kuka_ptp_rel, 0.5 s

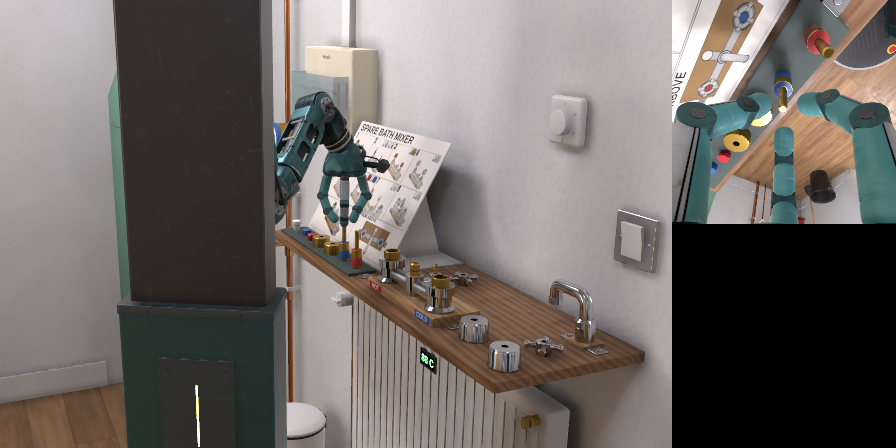R joints 19 8 121 -21 -95 -154, 414 -155 1053, 0 0 -100, -60 80 0, 27, tips 0 -21 152, 19 11 152, -19 11 152. Torso joints 843. Base. Camera -1248 -334 1458, 96 11 -24, 12 -99 0

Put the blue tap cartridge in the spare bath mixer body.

PTP_REL {A1 -0.02, A2 -2.23, A3 -3.81, A4 0.01, A5 5.62, A6 2.22}
GRIP(27.6)
SET_thumb({thumb_x 0.0, thumb_y -4.1, thumb_z 2.0})
SET_index({index_x 4.5, index_y 2.1, index_z 2.4})
SET_middle({middle_x -3.5, middle_y 2.0, middle_z 2.4})
